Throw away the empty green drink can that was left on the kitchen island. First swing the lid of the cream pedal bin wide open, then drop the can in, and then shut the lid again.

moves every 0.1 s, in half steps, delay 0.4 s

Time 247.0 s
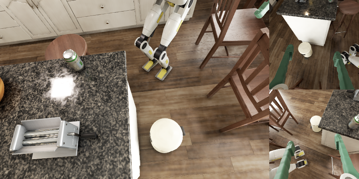C564 R449601442537573442417498445124e368565535 L589596374436573477484517597124e665577452

hold
L500508493502498501500
L497520482504494500497
L493538464506490501500
L489556447510486503500
L489570436512482503500
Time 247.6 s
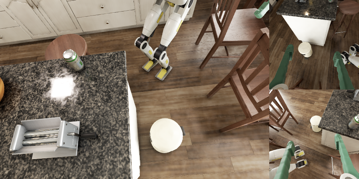C564 R449601442537573442417498445124e368565535 L589596374436573476484517597124e665577452

L485576429514480504496
L486580428514478504500
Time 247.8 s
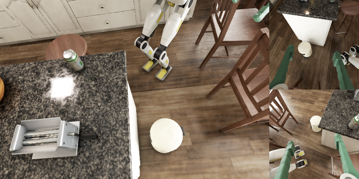C564 R449601442537573442417498445124e368565535 L588599371436573476481515597121e665577451

L486582428514476504500e497526441
L485584429514476504500
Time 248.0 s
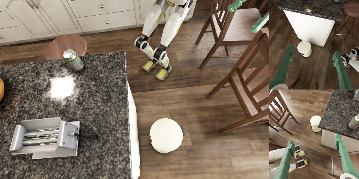C564 R449601442537573442417498445124e368565535 L587604366436573476477512597121e666580446

L486586432514476504496
L486588436514476504500
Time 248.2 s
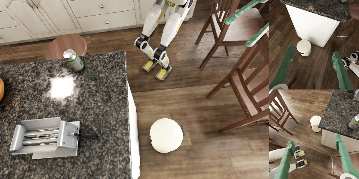C564 R449601442537573442417498445124e368565535 L585615357437574476469504595117e666582440

L485590438513476505497e491524451
L486592441513476505500
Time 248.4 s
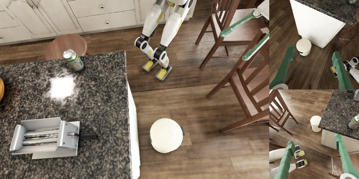C564 R449601442537573442417498445124e368565535 L584624349438574475461498592117e666584433

L486594444513476505500
L487598446512474507500e486520457
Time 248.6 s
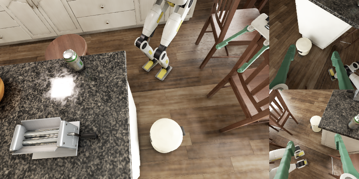C564 R449601442537573442417498445124e368565535 L582634341439575475453491588113e666586427

L488598449512474507496e487524458
L488598454514474508500e488520456
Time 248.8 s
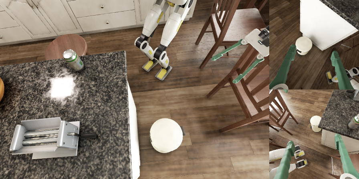C564 R449601442537573442417498445124e368564535 L581644335439575474446485583110e665588421

L488600456514474508500e483516453
L486602460513474510500e481518452
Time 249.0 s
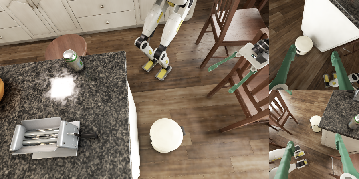C564 R449601442537573442417498445124e368564535 L579655328440575473440479577110e664590415

L487602462513472510496e478520450
L488602465513472510500e472516449
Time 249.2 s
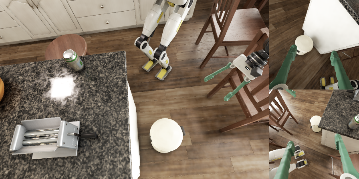C564 R449601442537573442417498445124e368565535 L577665323440575471433473570106e662593410

L487604470511474509500e464502435
L488602472510474510500e455490426
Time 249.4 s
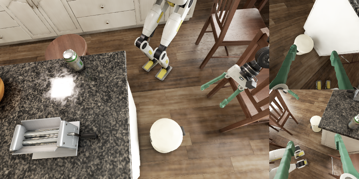C564 R449602442537573442417498445124e368564535 L576677318440575470428467561106e660594405

L492598477510474510500e445494420
L490598481510476510496
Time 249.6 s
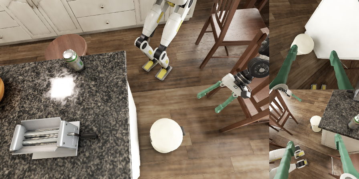C564 R449601442537573442417498445124e368564535 L574688314440574469424461552102e657596399

L488602481510474510500
L488604484510474510500
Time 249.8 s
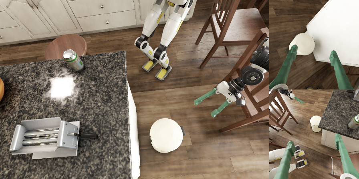C564 R449601442537573442417498445124e368564535 L573699311441573466421456542102e653597391

L489602487509474512500
L489600487509474512497
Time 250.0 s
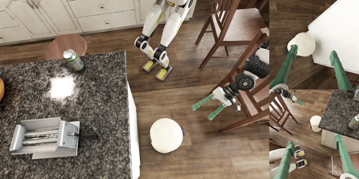C564 R449602442537573442417498445124e368565535 L572708309441573465420452535102e647596382

L486600488512474511500
L486600488512476511500
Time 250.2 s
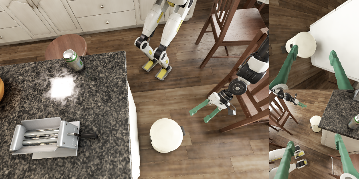C564 R449601442537573442417498445124e368564535 L571722307442572462419446523098e638599372

L488594489508476509500
L492586491508478509500
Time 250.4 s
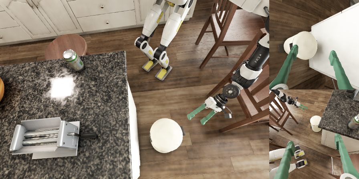C564 R449602442537573442417498445124e368564535 L570730305442571460420443516098e627605364

L493566492507482508500
L496544495502488504500
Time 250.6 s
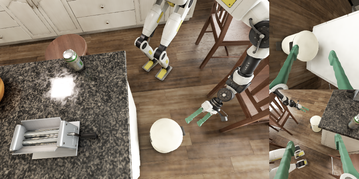C564 R449601442537573442417498445124e368564535 L568744303442570458422438503095e619615361

L498522496502494501500
hold
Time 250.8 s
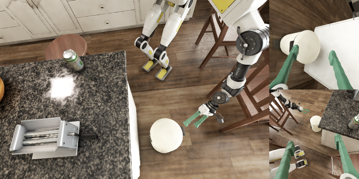C564 R449601442537573442417498445124e368564535 L566754302443569456425435494095e613627362

hold
L502500501
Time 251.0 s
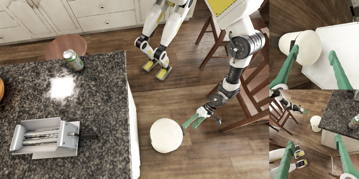C564 R449601442537573442417498445124e368564535 L566761301444569455427433488095e608636364

L502502501e510500503
R500510500e496526484 L502510501e521510512
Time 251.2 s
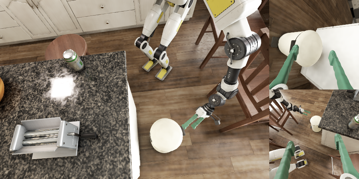C564 R449601442537573442417498445124e368564535 L566762301444569454428432487095e607639366

R500524500e490556464 L503526502e529526517
R499540497e488576456 L502540501e530542520
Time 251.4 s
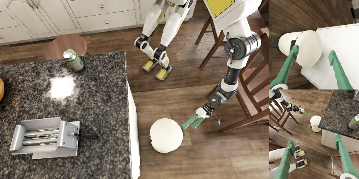C564 R449601442537573442417498445124e368564535 L566762301444569454427432487095e607639366

R499550497e488582456 L500550500e525552521
R500554500e491580460 L500554500e518558522
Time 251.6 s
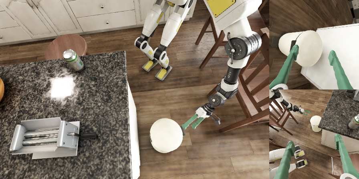C564 R449602442537573442417498445124e368565535 L566763301444569454427433487095e608639366

R502552501e493572464 L500552500e513556517
R504542498499498497500e496530507 L498544499e514550515
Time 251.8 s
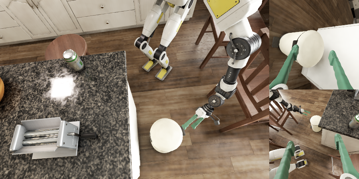C564 R449605442537573442417498445124e367571531 L566767302444569454427433487095e611642368

R518498492486494488500e502474593 L498536499e518542513
R568452493476480477500e515438610 L499520497e525528510
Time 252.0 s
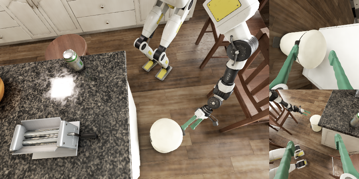C564 R449611442537573442417498445124e366580527 L566773301444569454427433487095e613648370

R557474501491484488500e531416578 L499502497e518512508
R485534505512504507500e541402561
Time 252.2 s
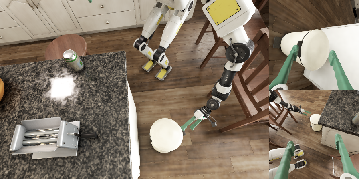C564 R449617442537573442417499444124e365588523 L566778301444569454427433487095e615655372

R436554507518518517500e541414556 L501502498
R447534508511514513500e527450537
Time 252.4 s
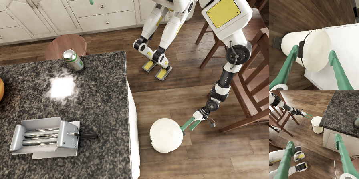C564 R452616441543567440419500442124e365586531 L566782301444569454427433487095e617660374

hold
L498506499
